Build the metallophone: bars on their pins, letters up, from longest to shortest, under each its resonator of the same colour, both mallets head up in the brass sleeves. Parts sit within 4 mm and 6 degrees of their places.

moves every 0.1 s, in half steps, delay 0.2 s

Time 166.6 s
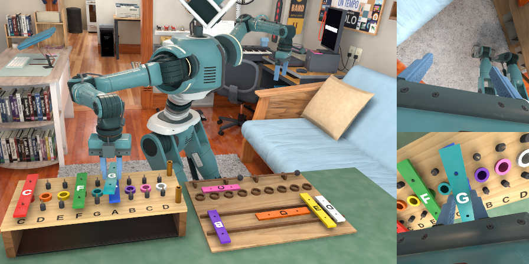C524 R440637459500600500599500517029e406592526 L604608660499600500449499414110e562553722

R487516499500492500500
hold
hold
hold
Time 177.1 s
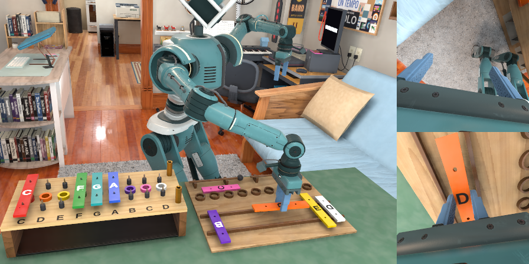C524 R570664476499600500484499599029e499584483 L604608660499600500449499414110e562553722

R403456487501526502500
R401458488501526502500
R401458488501524502500
R404458484500524500500
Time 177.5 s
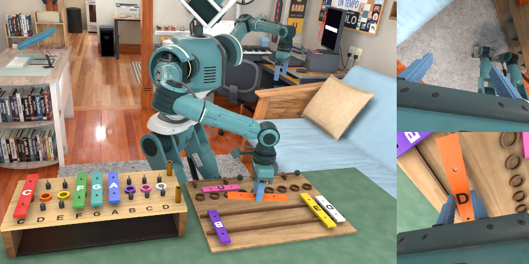C524 R549654473499600500503500600029e477579479 L604608660499600500449499414110e562553722

R404458484500524500500
R403458487501524502500
R403456487499526503500
R402458485499526503500
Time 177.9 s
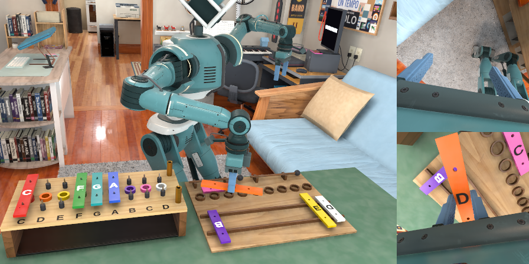C524 R528645470500600500522500598029e454579482 L604608660499600500449499414110e562553722

R402458485501524502500
R402462485501524502500
R400472484499524503500e427524548
R397484483499526503500e430530551
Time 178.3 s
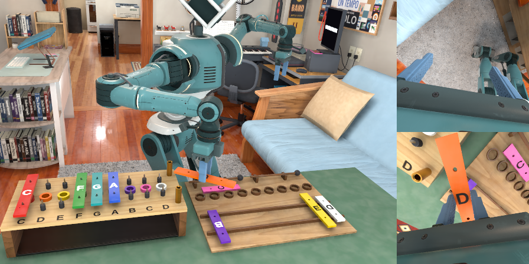C524 R506636467499600500540500592029e435582491 L604608660499600500449499414110e562553722

R395494484501526502500
R395498484500524500500
R396500485498524501500
R396500485499524503500e454520556
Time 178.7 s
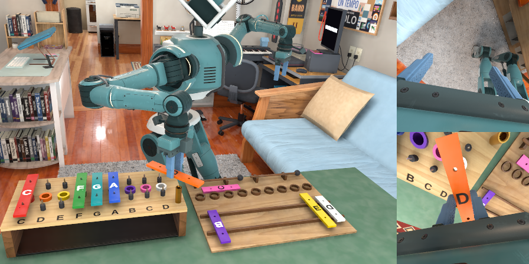C524 R483634463498600500557501582029e420587503 L604608660499600500449499414110e562553722

R395502484501524502500
R395506484500526500500e462492553
R393506484499526503500e465488552
R396504485499524503500e475498543
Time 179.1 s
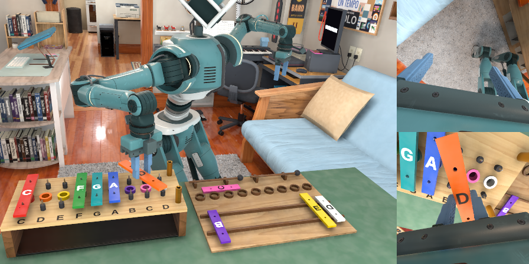C524 R460634459498600500572502570029e411589515 L604608660499600500449499414110e562553722

R398506485498524501500e480504539
R395506484498524501500e484502533
R395504484498524501500e489500524
R398506485499524503500e493502518
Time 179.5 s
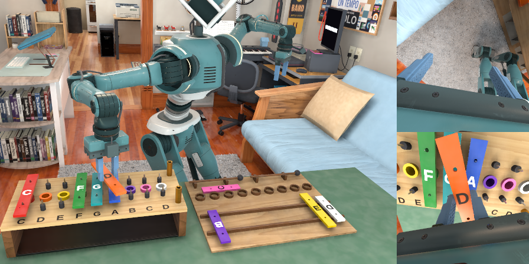C524 R436635456497600499583503555029e406589524 L604608660499600500449499414110e562553722

R398506485499524503500
R398506485500524500500
R403506487500524500500
R417506488499520503500e502498495
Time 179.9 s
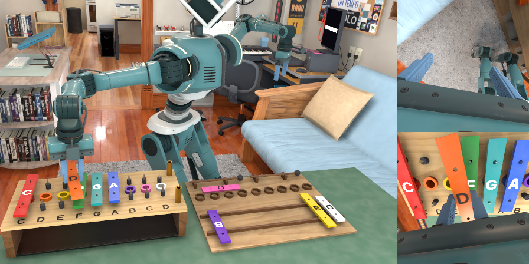C524 R413637452497600500592503538029e405589527 L604608660499600500449499414110e562553722

R443514489499516503500e504506494
R469520494498510501500
R488514497498506501500
hold
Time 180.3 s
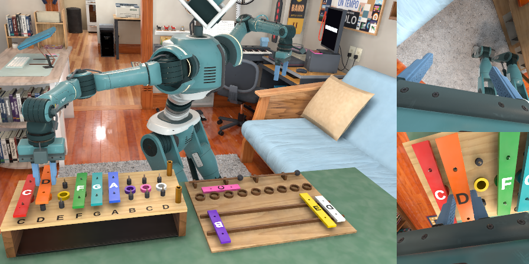C524 R399640450496600499596504527029e406589526 L604608660499600500449499414110e562553722

R500500500
hold
hold
R503502501
R503506501501498502500
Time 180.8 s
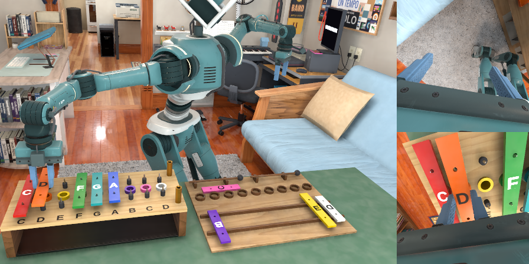C524 R399641450496600499597504525029e406589526 L604608660499600500449499414110e562553722

R500514500
R500518500
R500520500
R500518500
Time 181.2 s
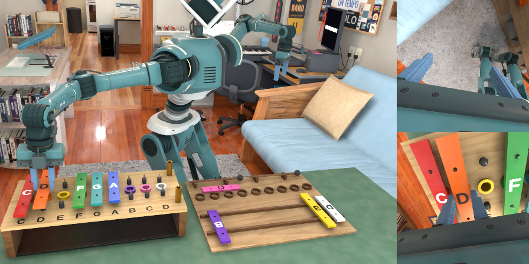C524 R399644450495600500596505526029e406590526 L604608660499600500449499414110e562553722

R502512499
hold
hold
R500500500501500497510
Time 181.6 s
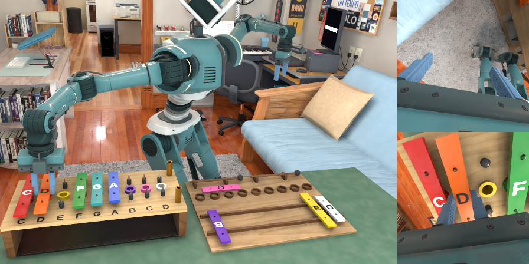C524 R399646450495600500596505526029e406591526 L604608660499600500449499414110e562553722

R500500500501500497507
R500500500500500500500
hold
hold
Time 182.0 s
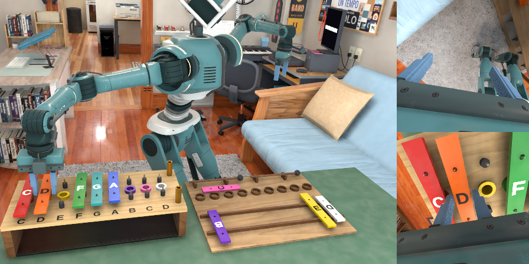C524 R399646450496600500596504526036e406591525 L604608660499600500449499414110e562553722

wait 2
R503474501
R514448503e497488503
R549456508e497496508
R585476512500500500503e497500508
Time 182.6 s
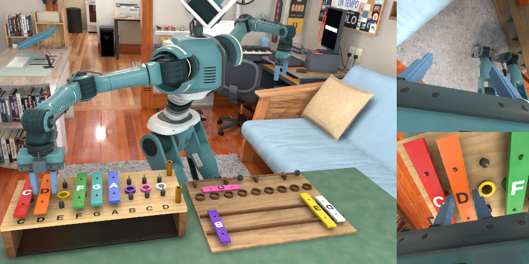C524 R400642450496600500596504526036e405589526 L604608660499600500449499414110e562553722

R603488513e499500503
R605492516e502502495
R605494516e506506489
R607494516e510504478
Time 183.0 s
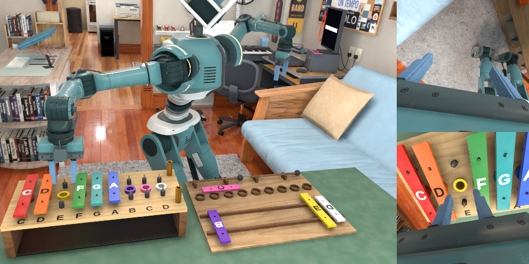C524 R418637453496600499596504526039e405589527 L604608660499600500449499414110e562553722

R608494515501500497500e511502476
R607494516e516502467
R604492515e520498461
R604494515e526494454
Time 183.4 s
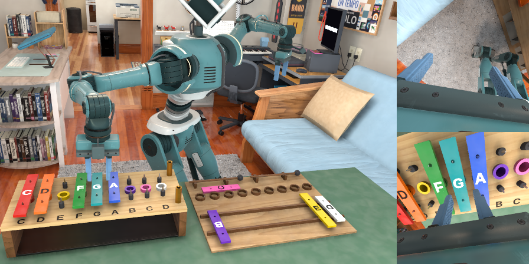C524 R442636456496600499596504526039e408590521 L604608660499600500449499414110e562553722

R607494516e528494453
R607494516e535492448
R604494515e538490447
R604494515501500497500
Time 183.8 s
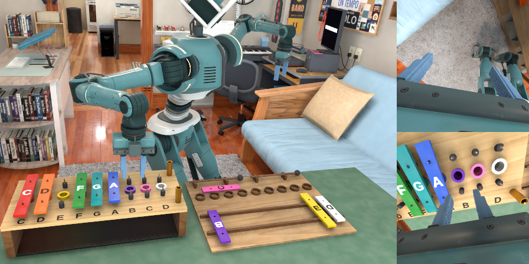C524 R466634460496600500596504526039e414589510 L604608660499600500449499414110e562553722

R606498514
R606500514
R604508515
R602514515
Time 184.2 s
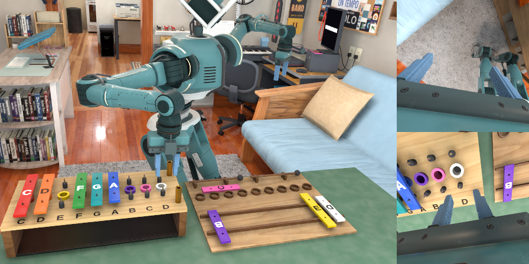C524 R489634463497600500596503526039e426584497 L604608660499600500449499414110e562553722

R602522515
R601528513
R599534514
R599534514
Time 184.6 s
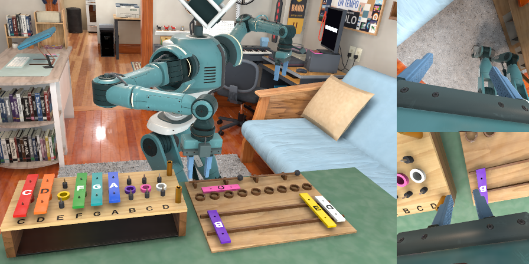C524 R512638467497600500596503526039e444580486 L604608660499600500449499414110e562553722

R599534514501502497500e591490474
R599534512e594492480
R599534512e599496486
R599534514
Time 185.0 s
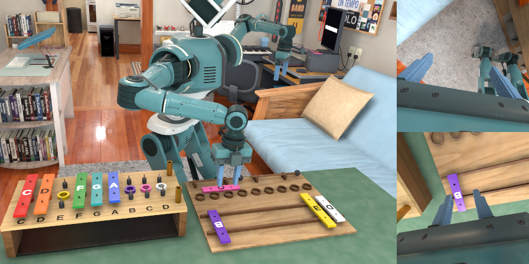C524 R535646470498600501597502525039e465578480 L604608660499600500449499414110e562553722

R599534514
R599534512
R599534512
R599534512498500496500
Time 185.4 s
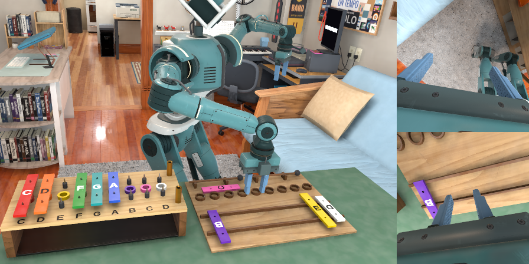C524 R557654474498600501597502525039e488580480 L604608660499600500449499414110e562553722

R592532511
R581528511
R562522508
R545514505
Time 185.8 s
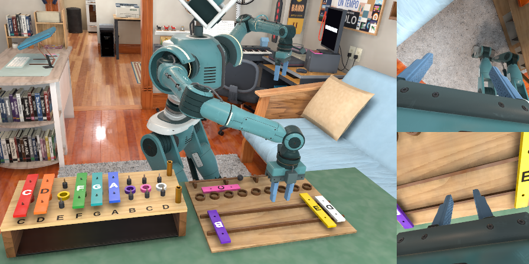C524 R578661477499600501597501525039e508585486 L604608660499600500449499414110e562553722

R522506501
R506502499
hold
hold
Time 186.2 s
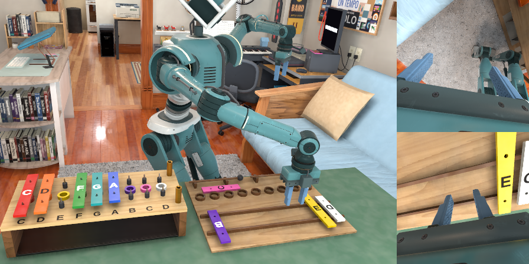C524 R586664478499600501597501525039e515587490 L604608660499600500449499414110e562553722

B501501500
B505505500
B512512500
B520520500
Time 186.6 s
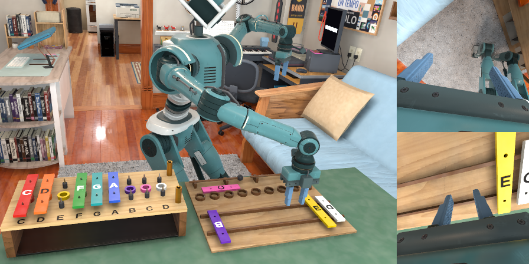C524 R587664478499600501597500525039e516587490 L605607660500600500449499414110e564553723

B525526500
B526527500
B524525500
B518519500
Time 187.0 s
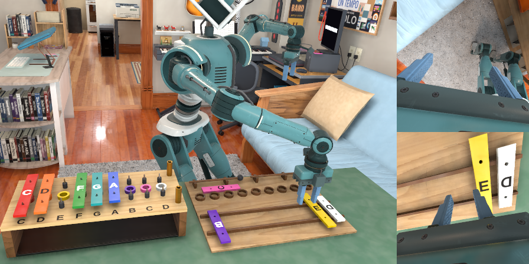C524 R601664482499600501597501525039e530587494 L620608664499600500449499414110e577553726

B510511500
hold
hold
hold
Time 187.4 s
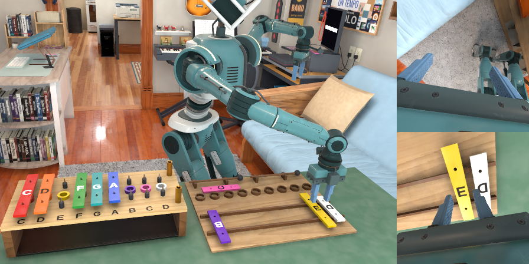C524 R609664485499600501597501525039e537587496 L627608666499600499449499414110e585553729

hold
hold
hold
hold
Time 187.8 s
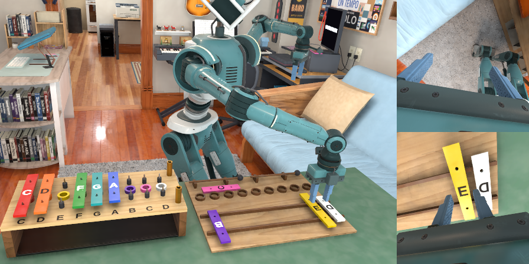C524 R608664484499600501597501525039e537587496 L626608666499600500449499414110e585553729

R498512496
R498524494
R498530496
R501530497
R500528500
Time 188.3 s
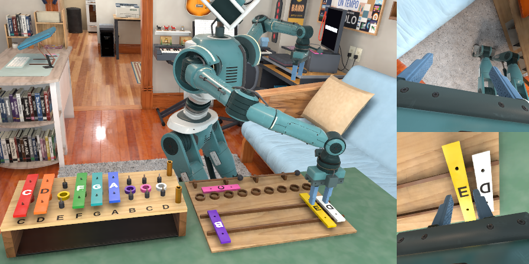C524 R608668484499600501597501525039e537590496 L627608666499600500449499414110e585553729

R500520500
R500510500499500498500
hold
hold
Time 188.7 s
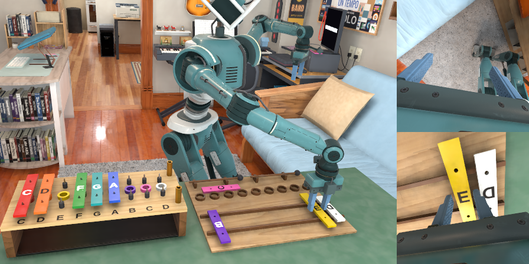C524 R608673484499600501597500525039e538592497 L627608666499600500449499414110e585553729

R500500500500500500482
hold
hold
hold
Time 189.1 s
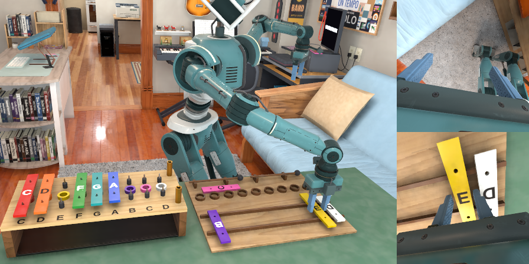C524 R608673484500600500597500525032e538592497 L627608666499600500449499414110e585553729

hold
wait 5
R496472500
R487448499
R454446494
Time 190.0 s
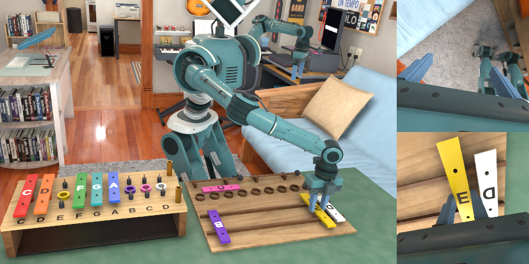C524 R607672484500600501597500525029e537591496 L627608666499600500449499414110e585553729

R417460488501500502500
R400466484
R396468485
R396470485
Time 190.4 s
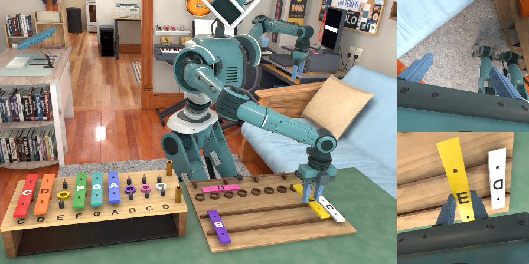C524 R595662482500600500597500525029e520584488 L627608666499600500449499414110e585553729

R398472485
R398472485
R396470485
R398470485501500502500
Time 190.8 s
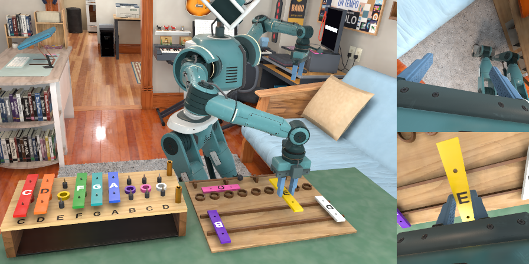C524 R572655478500600500597500525029e496581485 L627608666499600500449499414110e585553729

R398472485
R398470485
R398470485
R398470485501500502500
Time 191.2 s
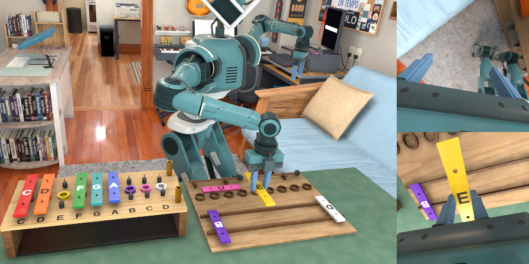C524 R549648475499600500597501525029e474580489 L627608666499600500449499414110e585553729

R400472484
R400472484
R399470487499500503500e429518552
R399472487e432526555
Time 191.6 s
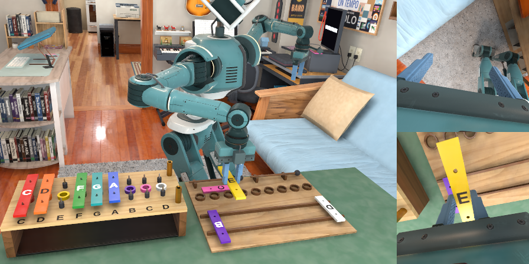C524 R527642471499600500597501525029e455582499 L627608666499600500449499414110e585553729

R398474485
R397478483
R398482485501500502500
R396490485
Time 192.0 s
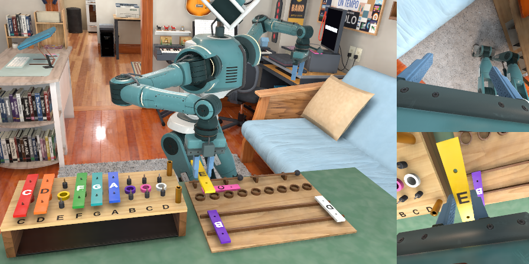C524 R504635467498600500597502525029e441586511 L627608666499600500449499414110e585553729

R393498484e465510550
R395502484e471512545
R397504483e476506541
R395506484e478504540
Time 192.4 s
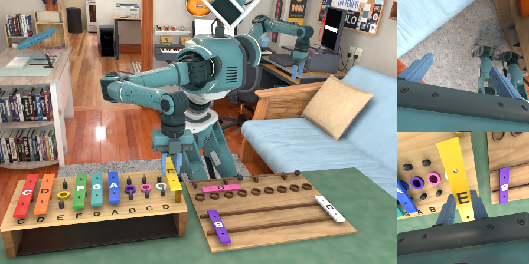C524 R480634464498600500597502525029e433589522 L627608666499600500449499414110e585553729

R393506484499500503500e484504533
R393506484
R396506485
R397506483
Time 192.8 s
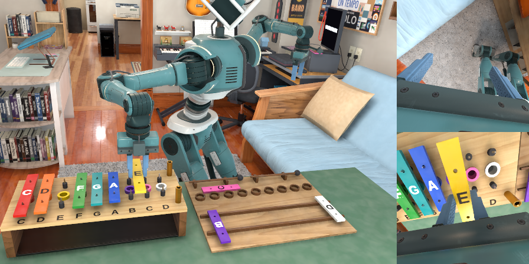C524 R457635460497600500597503526029e429589530 L627608666499600500449499414110e585553729

R395504484e497496503
R395504484e501502497
R397506483
R406506483499500503500
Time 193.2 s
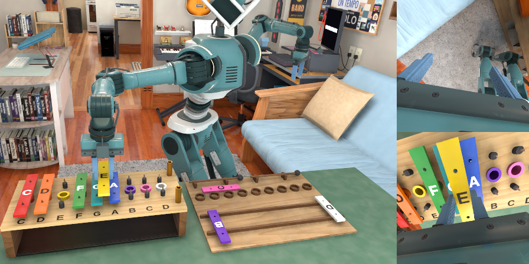C524 R433636457497600500597503525029e428588531 L627608666499600499449499414110e585553729

R418506487
R441512490
R466520493
R487516495
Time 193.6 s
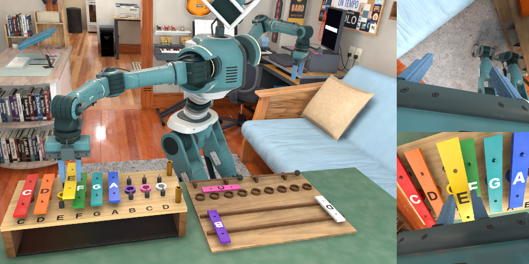C524 R413638454496600500597504525029e430586527 L627608666499600500449499414110e585553729

hold
hold
hold
R502502499
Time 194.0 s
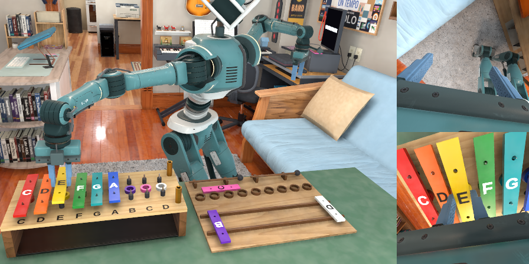C524 R410640453496600500597504526029e430587526 L627608666499600500449499414110e585553729

R504508498
R504514498
R502518499
R500520500
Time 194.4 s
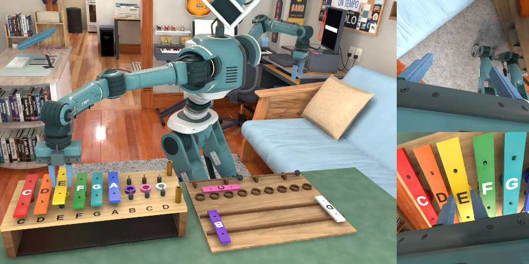C524 R411642453496600500597504525029e430588526 L627608666499600500449499414110e585553729

R500518500e503518501
R500510500e501510497
Re500502500
hold
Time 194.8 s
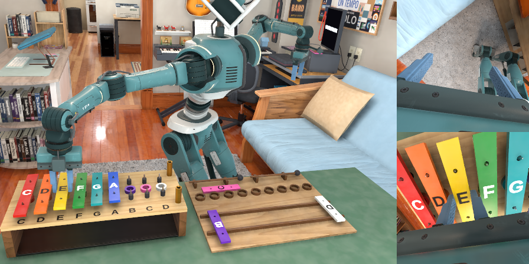C524 R411646453496600500597504525029e431590526 L627608666499600500449499414110e585553729

R500500500
R500500500500500500510
R500500500500500500507
hold
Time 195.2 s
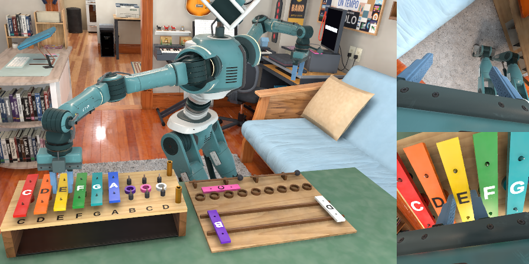C524 R411646453496600500597504525029e431590526 L627608666499600500449499414110e585553729

hold
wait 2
R500474500500498500500
R502452499500494500500
R518454501500482500500
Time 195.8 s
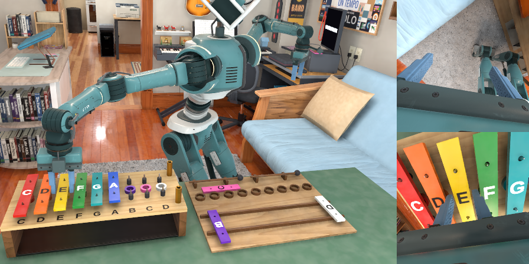C524 R411645453496600500597504526036e430589526 L627608666499600500449499414110e585553729

R535470500500470500504
R546486500500466500500
R552494500502464499500
R553496501502464499500e498504505
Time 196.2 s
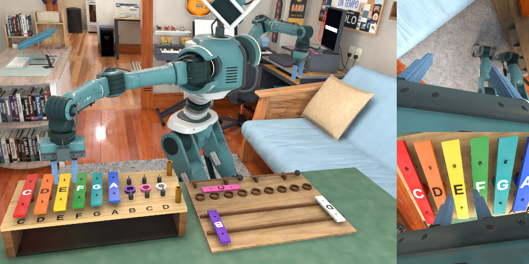C524 R416637453496600499591504541040e429586528 L627608666499600500449499414110e585553729

R555498501500464500500e498506505
R555498501500464500500e499504503
R553496501502464499500e501500497
R553496501502464499500e502500495
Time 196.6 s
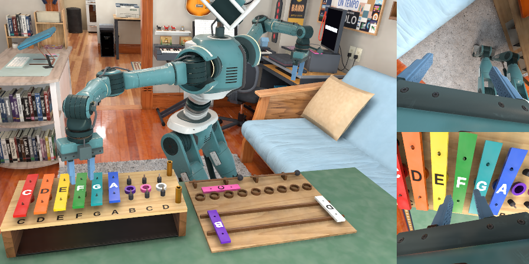C524 R428636453496600498576504565040e429587529 L627608666499600500449499414110e585553729

R555498501502464499500e503502497
R555498501500464500500
R554496499500464500500
R553496501502464499500
